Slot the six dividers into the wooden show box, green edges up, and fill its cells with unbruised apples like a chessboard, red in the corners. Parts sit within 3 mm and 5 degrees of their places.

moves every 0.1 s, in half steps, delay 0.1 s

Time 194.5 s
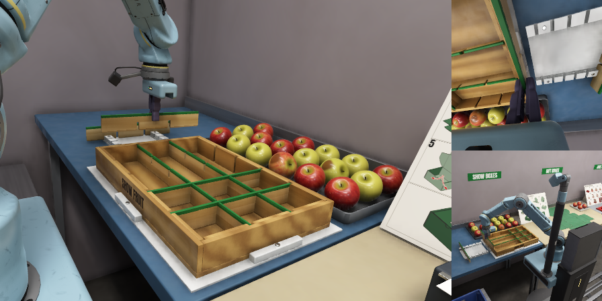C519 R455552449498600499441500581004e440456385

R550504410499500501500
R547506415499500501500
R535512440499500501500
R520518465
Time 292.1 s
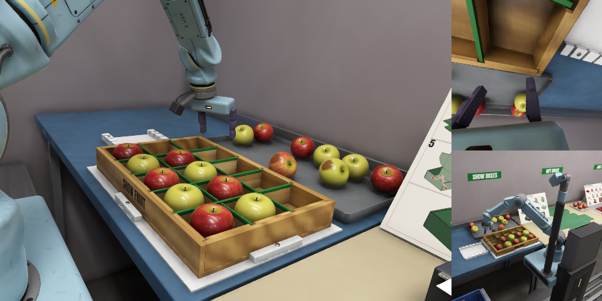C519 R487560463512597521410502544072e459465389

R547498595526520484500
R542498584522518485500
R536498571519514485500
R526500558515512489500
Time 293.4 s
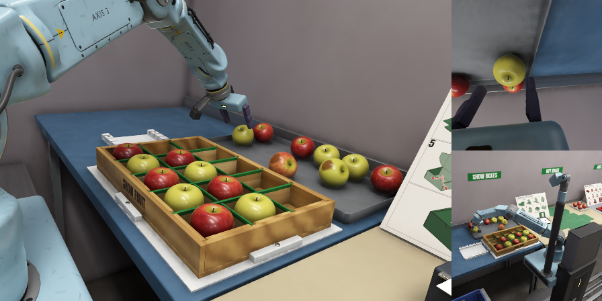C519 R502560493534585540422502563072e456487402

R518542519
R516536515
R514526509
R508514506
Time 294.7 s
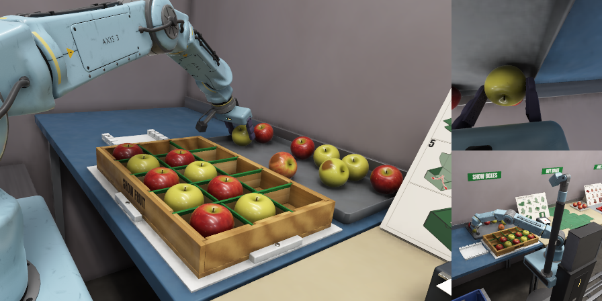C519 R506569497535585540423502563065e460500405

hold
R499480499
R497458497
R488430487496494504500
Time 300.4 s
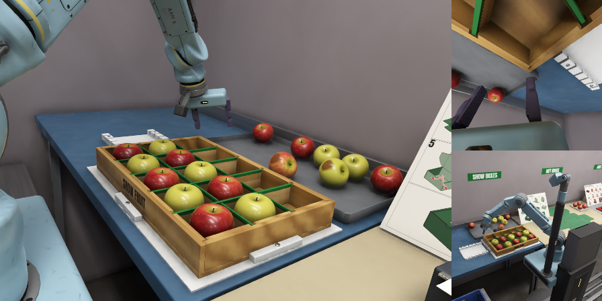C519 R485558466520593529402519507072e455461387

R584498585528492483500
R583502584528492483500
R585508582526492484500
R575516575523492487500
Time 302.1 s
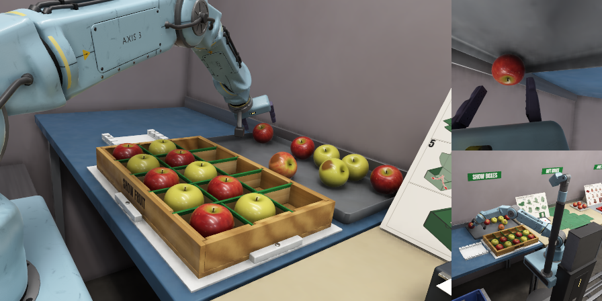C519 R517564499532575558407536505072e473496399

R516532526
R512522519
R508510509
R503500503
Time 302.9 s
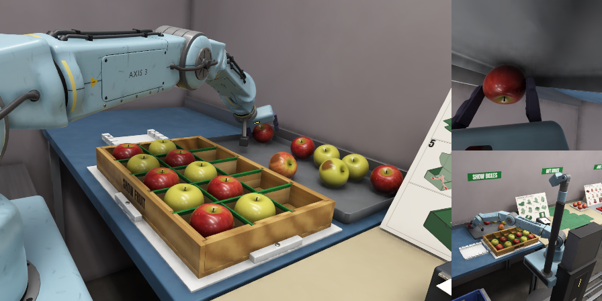C519 R521571504532575558407536505072e475512401

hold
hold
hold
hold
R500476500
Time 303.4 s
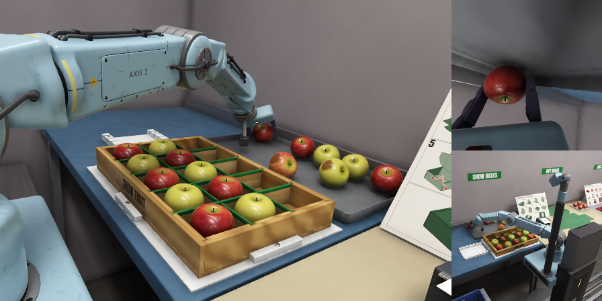C519 R521571504532575558407536505064e475512401

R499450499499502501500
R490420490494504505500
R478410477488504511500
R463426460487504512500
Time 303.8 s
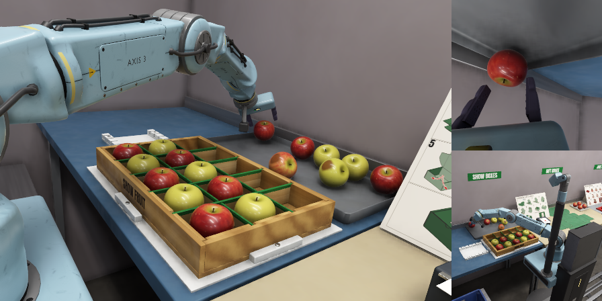C519 R520559503531578555406533506065e475505401

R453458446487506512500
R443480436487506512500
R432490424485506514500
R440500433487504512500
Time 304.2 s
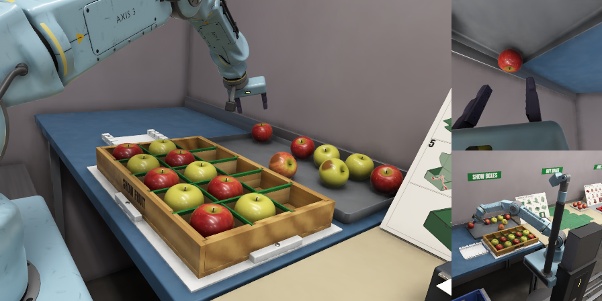C519 R509550490525585546403525507062e471483395

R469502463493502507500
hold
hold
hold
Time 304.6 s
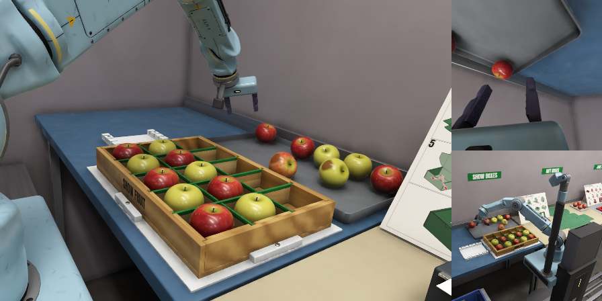C519 R503550484522588542402521508062e468473391

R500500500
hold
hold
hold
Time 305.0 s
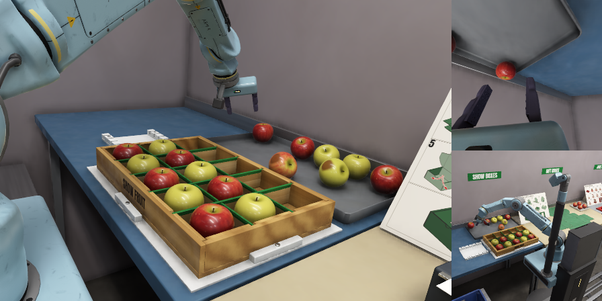C519 R503550484522588542402521507062e468473391

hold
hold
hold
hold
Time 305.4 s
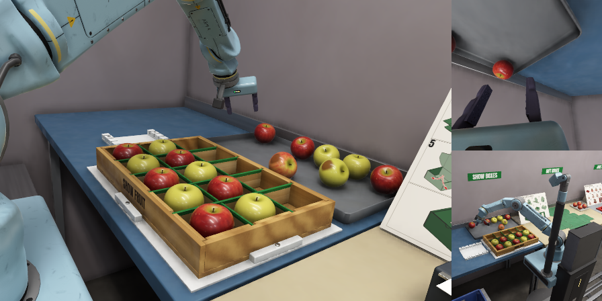C519 R503550484522588542402521507062e468473391

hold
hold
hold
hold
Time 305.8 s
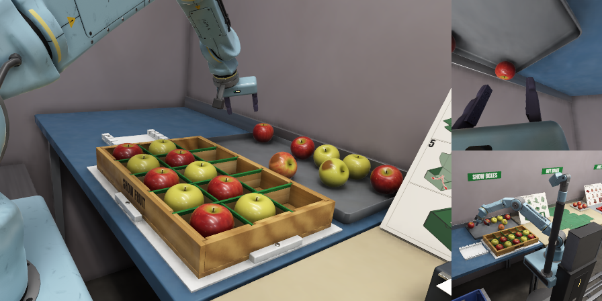C519 R503550484522588542402521507062e468473391

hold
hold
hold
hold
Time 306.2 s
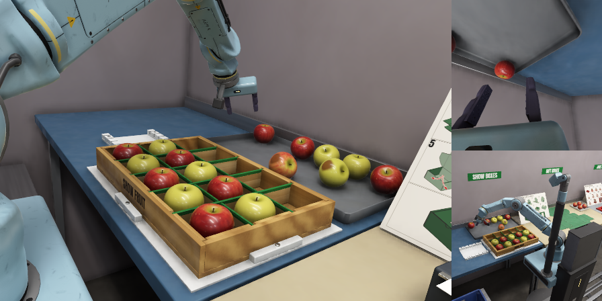C519 R503550484522588542402521507062e468473391

hold
R510500510506502503510
R520500519514504506500
R534506531521506511500
R540510540526506514500
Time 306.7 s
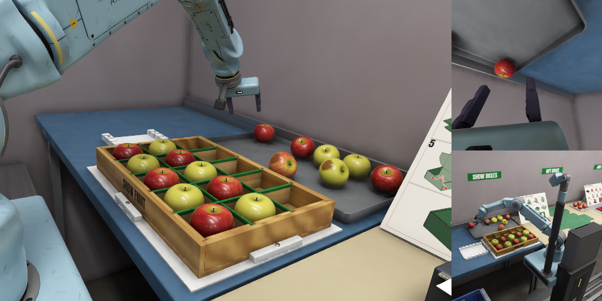C519 R505550486521586546402518510071e470475391

R544520544531508515500
R542524540532508514500
R536528532526506511500
R529530525518504508500
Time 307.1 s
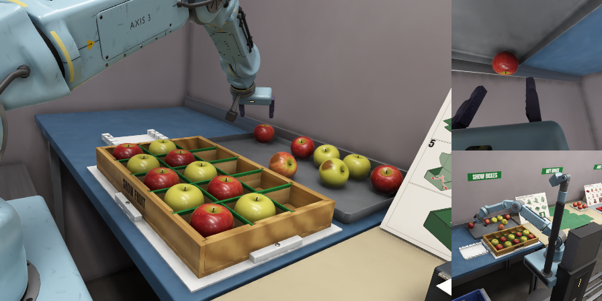C519 R514554494515577562402505518072e481485391

R522532521
R518532516
R510520510
hold
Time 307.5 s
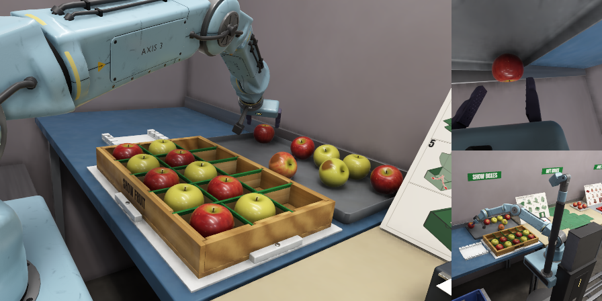C519 R519561499513573568402500519072e486496392

hold
R500500500
hold
hold
R502512511
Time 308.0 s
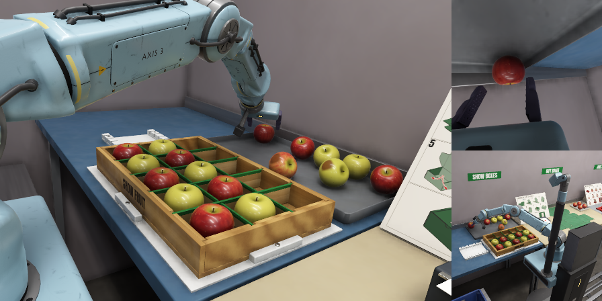C519 R519562499514572568402500519072e486498393

R506526524
R509536533
R509532530
R508522520
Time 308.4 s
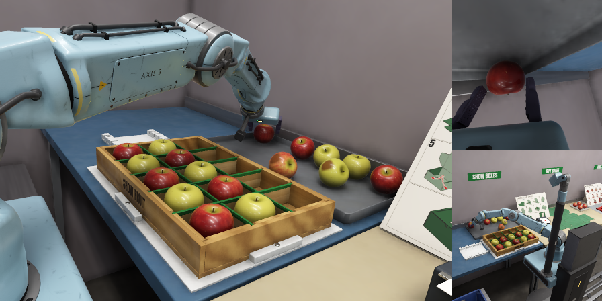C519 R521567505513573568402500519072e484508396

R505514512
hold
hold
hold
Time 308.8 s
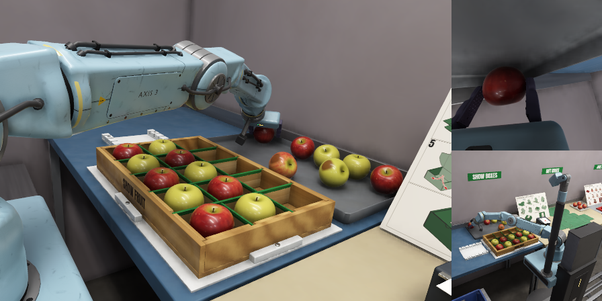C519 R522569507514572568402500519072e482519399

R500500500501500501490
hold
hold
hold
hold
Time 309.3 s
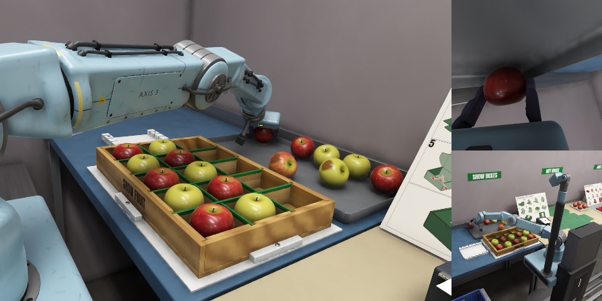C519 R522569507513572568402499519064e482519398

R500500500500500500497
hold
hold
R496486493500496500500
R491474481500490500500
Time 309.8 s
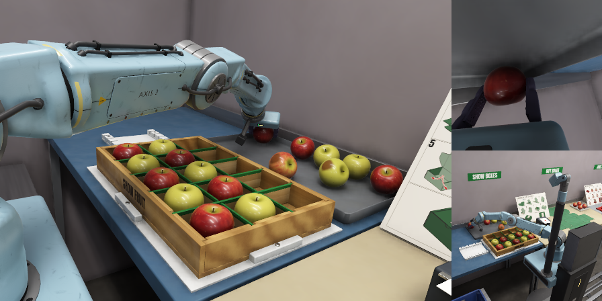C519 R522569507513572568402499519064e482519398

R486472464500480500500
R476482451500468500500
R471490442500462500500
R471494439500460500500
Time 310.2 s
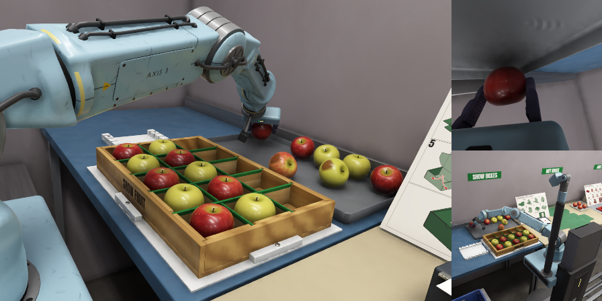C519 R519565500503572569400500505064e490504391

R473498441500460500500
R473500441500458500500
R473502441501460501500
R477508445501462501500
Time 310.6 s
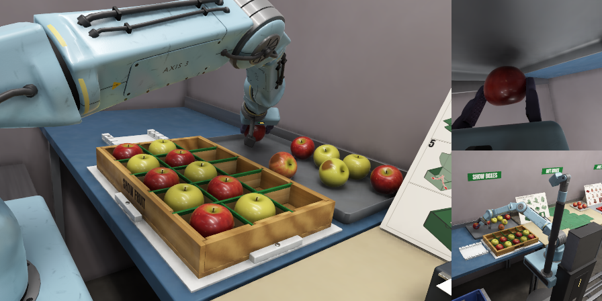C519 R513565488486572568402500479064e503498379

R483518458500472500500
R492526477500484500500
R495520491500492500500
R502512496
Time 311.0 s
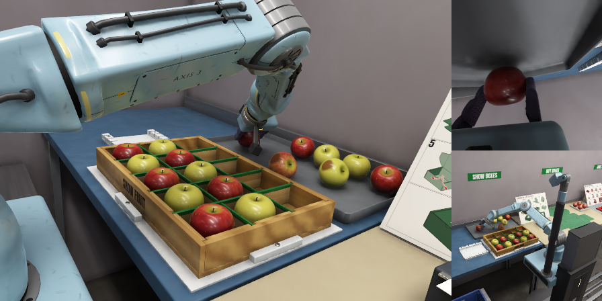C519 R508568478470572562410500456064e510500372

hold
hold
R500500500
hold
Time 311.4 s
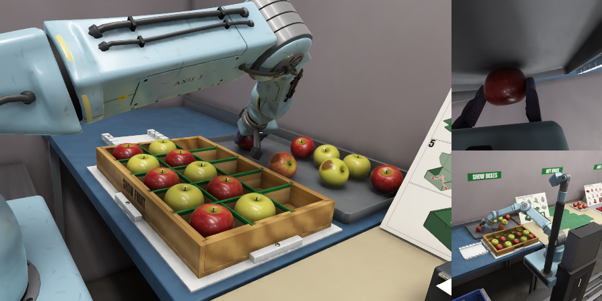C519 R509569478469572562411500455064e510501372

hold
R500500500
R500502500500500500508
hold
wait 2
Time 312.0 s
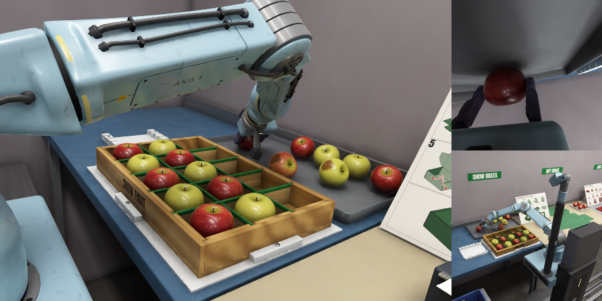C519 R509570478469572562411500455072e510501372

hold
R500496494
R499490490497500500500
R501480486486502494500
R501474486474504489500
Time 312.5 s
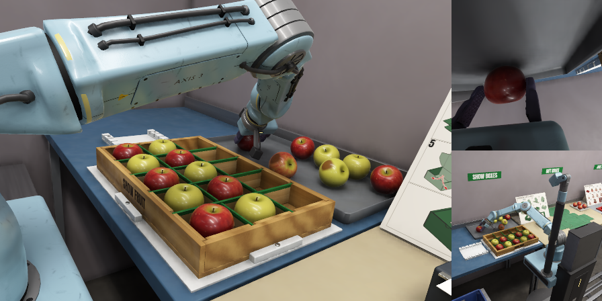C519 R509569477469573561411500455072e510500371

R500470489467506485500
R502474493467506485500
R500474500467506485500
R498476504467506485500
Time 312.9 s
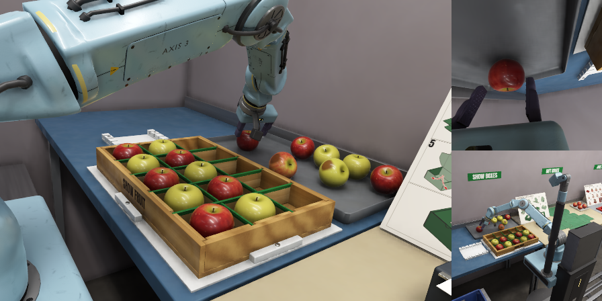C519 R509563474479587545409499459072e500488378

R497480508464506484500
R495486510468504486500
R495494507481502491500
hold
